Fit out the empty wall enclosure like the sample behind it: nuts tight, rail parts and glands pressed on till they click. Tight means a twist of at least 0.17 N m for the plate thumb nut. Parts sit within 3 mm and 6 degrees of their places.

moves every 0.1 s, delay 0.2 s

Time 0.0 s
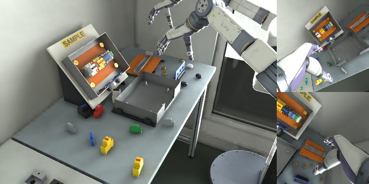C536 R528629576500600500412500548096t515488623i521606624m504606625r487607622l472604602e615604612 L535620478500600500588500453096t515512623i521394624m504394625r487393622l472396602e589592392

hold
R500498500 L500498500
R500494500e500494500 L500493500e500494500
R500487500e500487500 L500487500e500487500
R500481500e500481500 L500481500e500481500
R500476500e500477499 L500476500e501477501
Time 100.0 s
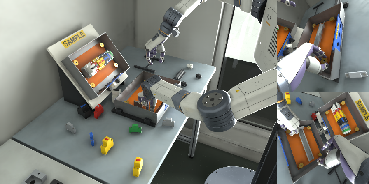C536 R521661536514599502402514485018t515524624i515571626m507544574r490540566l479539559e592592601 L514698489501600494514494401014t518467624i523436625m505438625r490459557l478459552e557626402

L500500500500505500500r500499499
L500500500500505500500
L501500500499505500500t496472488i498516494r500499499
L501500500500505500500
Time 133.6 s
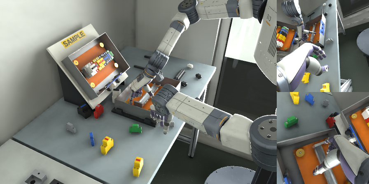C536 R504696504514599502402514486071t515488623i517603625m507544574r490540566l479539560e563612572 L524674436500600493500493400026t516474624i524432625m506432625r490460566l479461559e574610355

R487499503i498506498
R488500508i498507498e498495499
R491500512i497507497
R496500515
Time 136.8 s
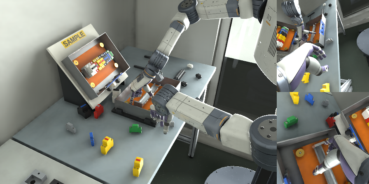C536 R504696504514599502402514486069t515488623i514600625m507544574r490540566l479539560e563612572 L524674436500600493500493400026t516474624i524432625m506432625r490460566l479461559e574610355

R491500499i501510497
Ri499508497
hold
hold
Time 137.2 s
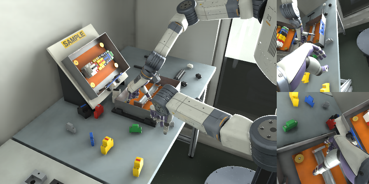C536 R500697503514599502402514486074t515488623i516608623m507544574r490540566l479539560e561612569 L524675435500600493500493400026t516474624i524432625m506432625r490460566l479461559e574610355

Ri499500500
Ri499499500
R499501501i498498501
Ri499498501
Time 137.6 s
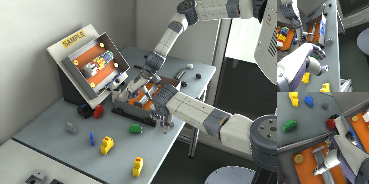C536 R500696503514599502402514486074t515487623i516610622m507544574r490540566l479539560e561612569 L524674436500600493500493400026t516474624i524432625m506432625r490460566l479461559e574610355

Ri498497501
R500500501
Ri498497501
Ri498497501
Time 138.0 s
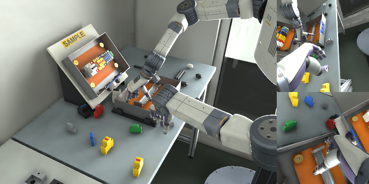C536 R500697503514599502402514486073t515487623i516607623m507544574r490540566l479539560e561612569 L524674435500600493500493400026t516474624i524432625m506432625r490460566l479461559e574610355

R507500498
R515500494i498497501
R518500504i499496501
R516500521i500499500e512494520
R504500529i501501500
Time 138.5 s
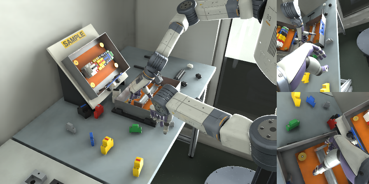C536 R504696502514599502402514486072t515487623i514604624m507544574r490540566l479539560e562613571 L524674436500600493500493400026t516474624i524432625m506432625r490460566l479461559e574610355

R488500525i501502500
R483500512i501501500
R489500497
R499500490
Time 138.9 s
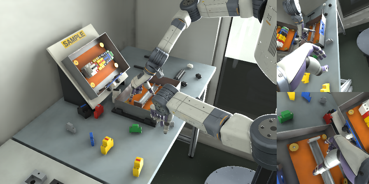C536 R503697512514599502402514486072t515488623i515605624m507544574r490540566l479539560e565611576 L524674436500600493500493400026t516474624i524432625m506432625r490460566l479461559e574610355

R507500491
R508500489
R506500486i503500500
R501500484i505501500
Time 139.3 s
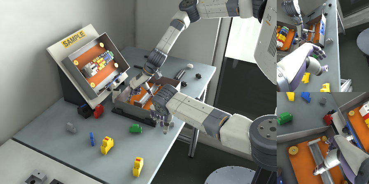C536 R503697510514599502402514487072t515488623i512605623m507544574r490540566l479539560e564611574 L524674436500600493500493400026t516474624i524432625m506432625r490460566l479461559e574610355

R496500484
R492500490
R489500495i501508497
R491500499i500509497e495497494
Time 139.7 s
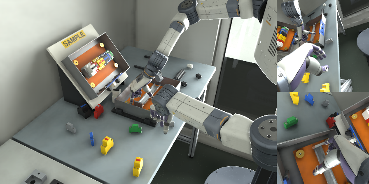C536 R502697503514599502402514486070t515488623i517600626m507544574r490540566l479539560e562612570 L524674435500600493500493400026t516474624i524432625m506432625r490460566l479461559e574610355

Ri499509497
Ri498510496
Ri498508497
R499500501i497505497
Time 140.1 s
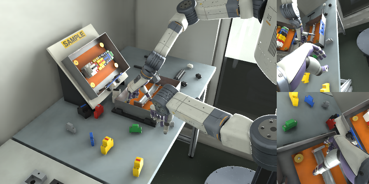C536 R500697503514599502402514486072t515488623i518605624m507544574r490540566l479539560e561612569 L524674436500600493500493400026t516474624i524432625m506432625r490460566l479461559e574610355

R506500498i497502499
R514500493i498500500
R518500503i498497501
R516500521i500495502
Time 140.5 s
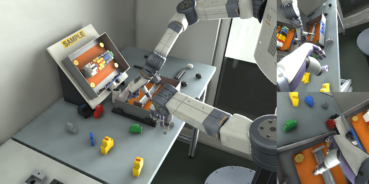C536 R501697502514599502402514486076t515487623i515613621m507544574r490540566l479539560e561612569 L524674436500600493500493400026t516474624i524432625m506432625r490460566l479461559e574610355

R504500529i501496502
R488500526
R483500512i500498501
R489500497e494496494
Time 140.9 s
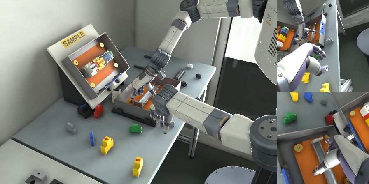C536 R504696511514599502402514486073t515487623i515607623m507544574r490540566l479539560e565611576 L524674436500600493500493400026t516474624i524432625m506432625r490460566l479461559e574610355

R499500489
R506500491
R509500489
R506499486i504500500
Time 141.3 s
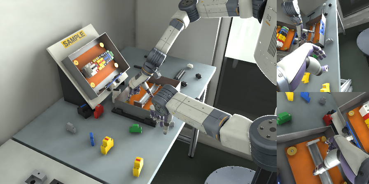C536 R502697510514599502402514487072t515487623i512605624m507544574r490540566l479539560e564610574 L524675435500600493500493400026t516474624i524432625m506432625r490460566l479461559e574610355

R502499483i506499501
R498499481
R495499481i507503500
R492500481i508506499
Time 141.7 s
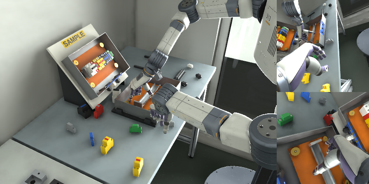C536 R503697508514599503402514490070t515487623i510602624m507544574r490540566l479539560e563611573 L524674436500600493500493400026t516474624i524432625m506432625r490460566l479461559e574610355

R492500482i509510498
Ri509514496
Ri510519495
Ri511523494
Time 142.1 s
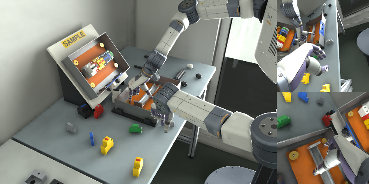C536 R501696508513599503401513492065t515488623i511592627m507544574r490540566l479539560e562612571 L525674437500600492500492400026t516474624i524432625m506432625r490460566l479461559e574610355

Ri512525492
R496498479i513527491
R494493475i514529490
R493481474i515531490
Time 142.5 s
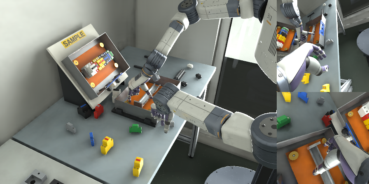C536 R501696508513599504401514493066t515488623i511593626m507544574r490540566l479539560e561612570 L525674436500600492500492400026t516474624i524432625m506432625r490460566l479461559e574610355

R494466475i516533488
R493452475i517533487e495476503
R498454482i510515494
R501474498i493488506
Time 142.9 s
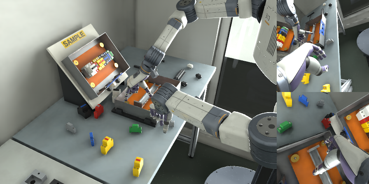C536 R499688502514599501402514490078t515488623i521617619m507544574r490540566l479539560e560610570 L524674436500600492500492400026t516474624i524432625m506432625r490460566l479461559e574610355

R500489504i491483509
Ri492487506
Ri496493503
hold
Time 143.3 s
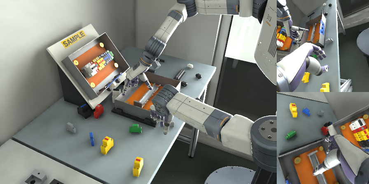C536 R499678501514599502402514486075t515487623i518610622m507544574r490540566l479539560e559603571 L524674436500600493500493400026t516474624i524432625m506432625r490460566l479461559e574610354

hold
hold
R500500500
hold
